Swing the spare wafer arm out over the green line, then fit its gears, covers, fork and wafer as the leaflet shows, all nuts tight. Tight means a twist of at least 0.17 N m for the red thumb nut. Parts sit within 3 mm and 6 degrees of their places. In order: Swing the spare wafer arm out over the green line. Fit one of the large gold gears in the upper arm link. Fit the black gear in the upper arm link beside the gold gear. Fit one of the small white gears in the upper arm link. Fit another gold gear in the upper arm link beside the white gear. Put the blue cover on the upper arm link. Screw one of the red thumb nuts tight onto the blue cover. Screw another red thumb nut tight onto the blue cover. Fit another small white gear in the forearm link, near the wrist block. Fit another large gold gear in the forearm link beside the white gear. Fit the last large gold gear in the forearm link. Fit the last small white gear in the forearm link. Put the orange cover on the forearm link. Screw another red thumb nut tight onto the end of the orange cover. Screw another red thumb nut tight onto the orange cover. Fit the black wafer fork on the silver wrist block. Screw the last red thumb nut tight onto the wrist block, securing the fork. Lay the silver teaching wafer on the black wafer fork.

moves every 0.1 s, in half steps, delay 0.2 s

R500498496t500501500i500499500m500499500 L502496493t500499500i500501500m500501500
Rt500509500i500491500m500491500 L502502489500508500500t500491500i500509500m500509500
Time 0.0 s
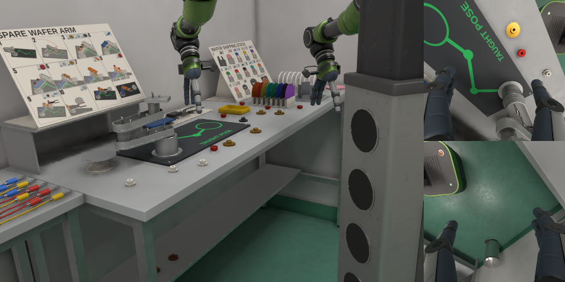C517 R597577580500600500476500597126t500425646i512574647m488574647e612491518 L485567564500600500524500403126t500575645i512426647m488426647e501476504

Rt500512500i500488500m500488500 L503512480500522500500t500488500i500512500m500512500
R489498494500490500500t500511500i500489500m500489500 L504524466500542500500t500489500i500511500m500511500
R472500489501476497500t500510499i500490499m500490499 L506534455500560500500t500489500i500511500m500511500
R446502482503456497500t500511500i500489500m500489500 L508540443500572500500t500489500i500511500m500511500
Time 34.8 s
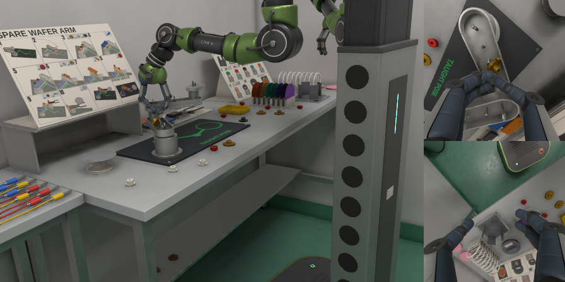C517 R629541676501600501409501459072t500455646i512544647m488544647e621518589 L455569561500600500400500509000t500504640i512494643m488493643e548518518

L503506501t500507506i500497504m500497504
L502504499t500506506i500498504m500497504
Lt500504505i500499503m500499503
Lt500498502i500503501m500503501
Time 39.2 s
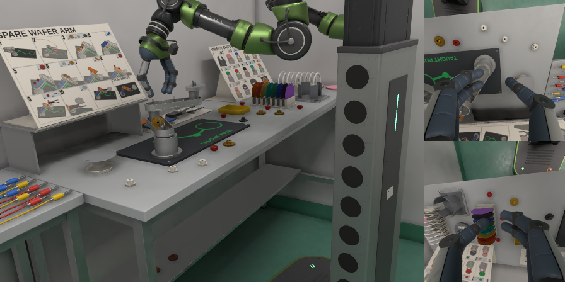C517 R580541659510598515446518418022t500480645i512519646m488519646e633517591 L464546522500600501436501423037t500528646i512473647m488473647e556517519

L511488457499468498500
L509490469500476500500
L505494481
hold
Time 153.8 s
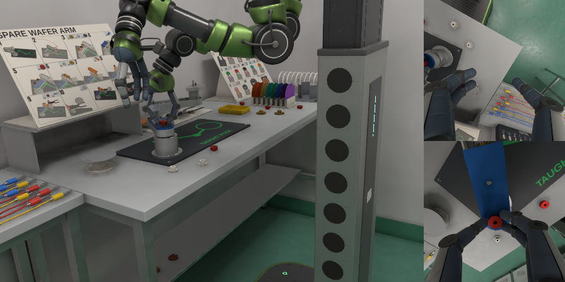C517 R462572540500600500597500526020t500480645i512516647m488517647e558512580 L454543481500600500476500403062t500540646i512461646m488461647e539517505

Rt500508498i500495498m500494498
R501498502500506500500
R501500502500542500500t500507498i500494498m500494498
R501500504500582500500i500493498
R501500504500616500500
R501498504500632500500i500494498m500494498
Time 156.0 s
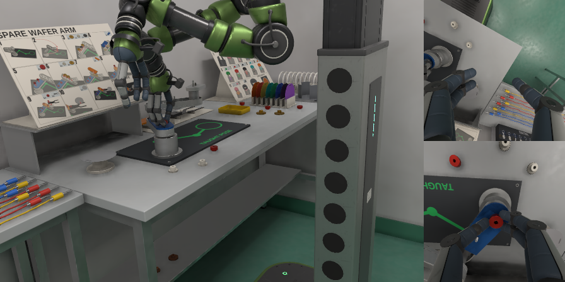C517 R463572541501600500455501411016t500484644i512517647m488516647e527487562 L454543481500600500476500403062t500540646i512461646m488461647e540517505

R503498503498496501500t500502499i500497499m500497499
R504498500498486501500t500499500i500501500m500501500
R503498501498450501500t500498500i500502500m500502500
R502498499498412501500t500498500
R502500499498382501500
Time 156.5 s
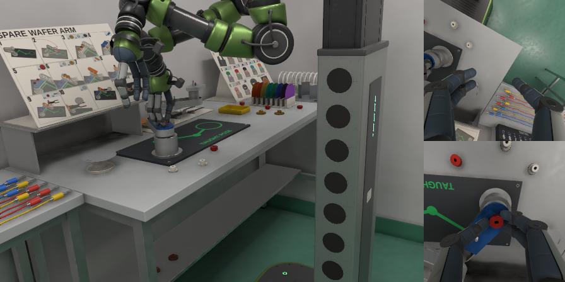C517 R463572541501600500462500408019t500483644i512519647m488519647e529489563 L454543481500600500476500403062t500540646i512461646m488461647e540517505

R504498499501368502500
R502498499501362502500
R502498499501360502500
R502498499501360502500
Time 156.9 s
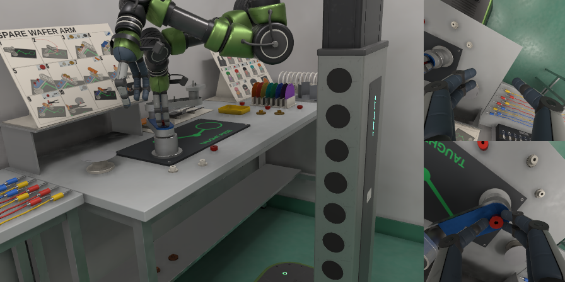C517 R463572541501600499526499403021t500482644i512520647m488519647e540499566 L454543481500600500476500403062t500540646i512461646m488461647e539517505

R501498502500360504500t500501500
R500496500500360504500
R500496500500362504500
R501496497500362504500
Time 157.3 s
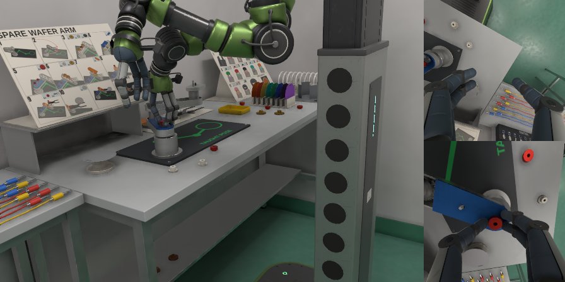C517 R463572541502600500586498449021t500481645i512520647m488519647e552508574 L454543482500600500476500403062t500540646i512461646m488461647e539517505

R502496499500370504500t500502499
R499496498498404505500
Rt500503499
Rt500503499
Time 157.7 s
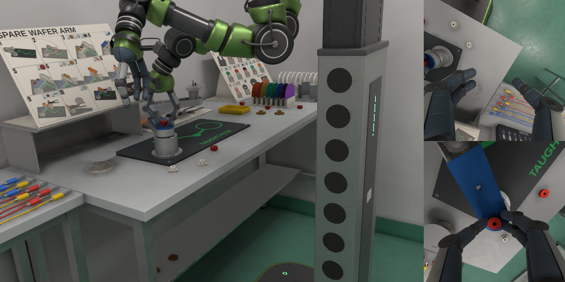C517 R462572540501600501599499516022t500481645i512520647m488519647e557511579 L454543482500600500476500403062t500540646i512461646m488461647e539517505

R503498501498492501500
hold
hold
hold
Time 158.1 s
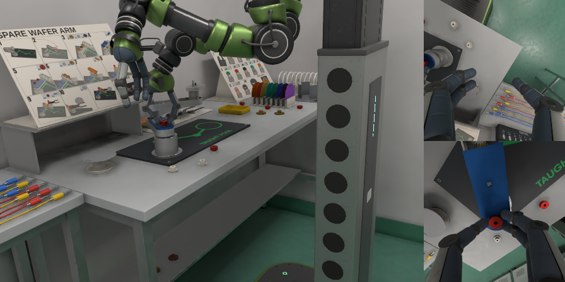C517 R462572540500600500597500526021t500482644i512520647m488519647e558512580 L454543481500600500476500403062t500540646i512461646m488461647e539517505

Rt500498501i500494499m500496500
Rt500497501m500495500
Ri500494500m500499500
Ri500498500
Rt500503499i500498499m500496498
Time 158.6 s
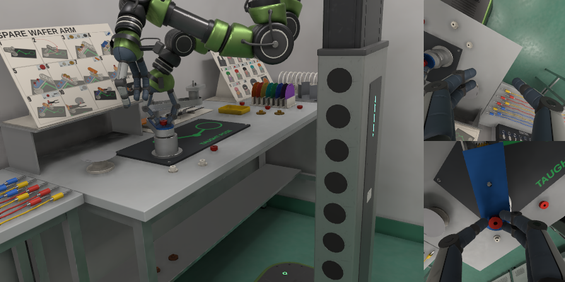C517 R462572540500600499597500526020t500479645i512515647m488517647e558512580 L454543481500600500476500403062t500540646i512461646m488461647e539517505

Rt500508498i500495498m500493498
Rt500511497i500492497m500490497
Rt500507498i500494498m500492498
R503498501500506500500i500493497m500491497
R503498501500542500500t500506498
R503500503500584500500
R503498503500616500500i500494498
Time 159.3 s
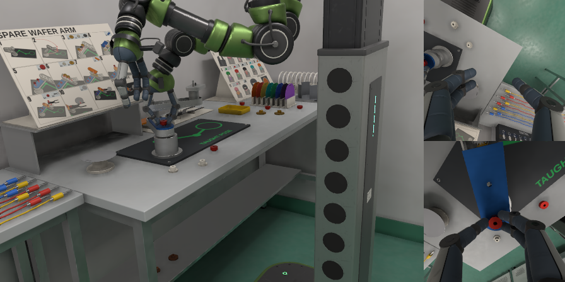C517 R462572540500600500597500524016t500482645i512514646m488516647e558512580 L454543481500600500476500403062t500540646i512461646m488461647e539517505

R503498503501632502500
R503498503503640503500
R503498503503642503500t500509497i500494498m500491497
R501498504503642503500
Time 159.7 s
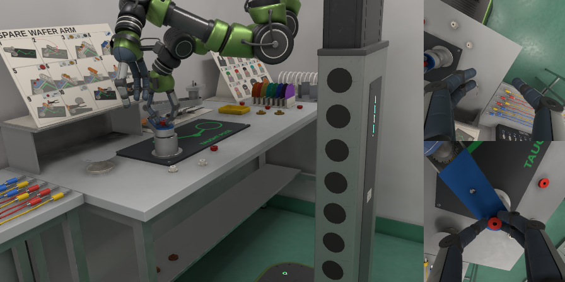C517 R463572540501600499594498466016t500482645i512513646m488516646e554509575 L454543481500600500476500403062t500540646i512461646m488461647e539517505

R503498503503640501500
R503498503503640501500
R504498505502640499500
R504498505502642499500
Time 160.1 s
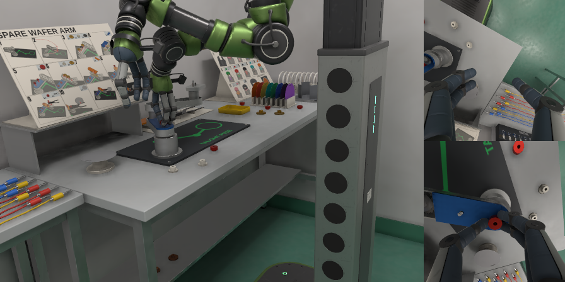C517 R463572540500600499543499410016t500482644i512514646m488516646e543501567 L454543481500600500476500403062t500540646i512461646m488461647e539517505

R504498505502634499500
R504498505502598499500
R504498505502558499500
R504498505
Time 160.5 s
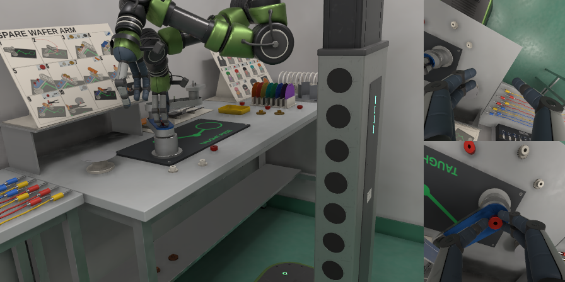C517 R463572540499600500471500404016t500483644i512515646m488516647e530490563 L454543481500600500476500403062t500540646i512461646m488461647e539517505

Ri500491497
R504498505
hold
Rt500506498m500488496
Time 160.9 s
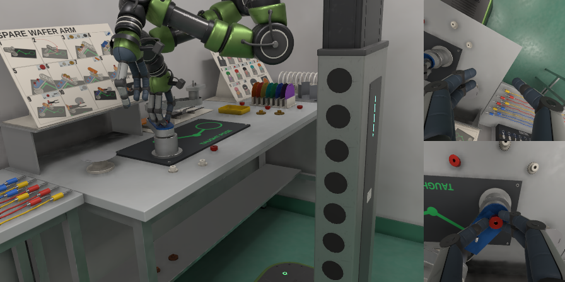C517 R463572540499600502455501411016t500483644i512515647m488517647e528488562 L454543481500600500476500403062t500540646i512461646m488461647e540517505

R503498501500500500500
hold
hold
hold
R503498503497496499500i500492497m500490497
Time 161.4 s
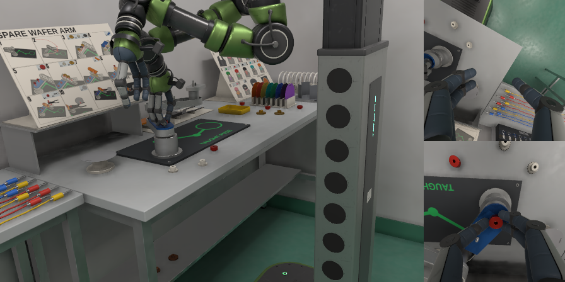C517 R463572540500600502454502411016t500483644i512515647m488517647e528487562 L454543481500600500476500403062t500540646i512461646m488461647e540517505

R501500504497484499500t500502499i500497499m500496499
R501500504497450499500t500499500i500501500m500501500
R501500504497412499500t500498500i500502500m500502500
R501500504497382499500t500498500m500502500
R501500502499368498500
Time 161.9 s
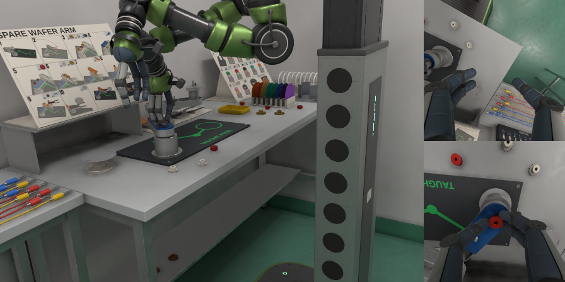C517 R463572541500600501467501406018t500482644i512518647m488518647e531491563 L454543481500600500476500403062t500540646i512461646m488461647e540517505

R503498501500362500500
R502498499501360502500t500501500
R503498501501360502500t500501500
R502498499501360502500
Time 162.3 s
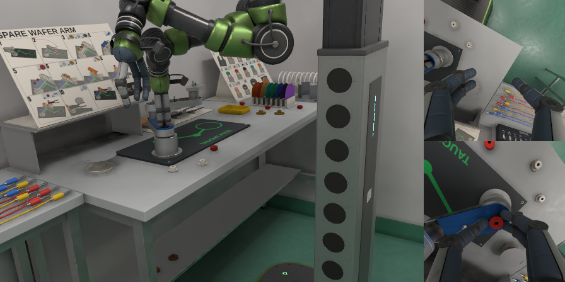C517 R463572541501600500535499406021t500481644i512519647m488520647e544502568 L454543482500600500476500403062t500540646i512461646m488461647e539517505

R500498500499362503500
R500496500499362503500
R502496499497362503500
R500496500498368505500
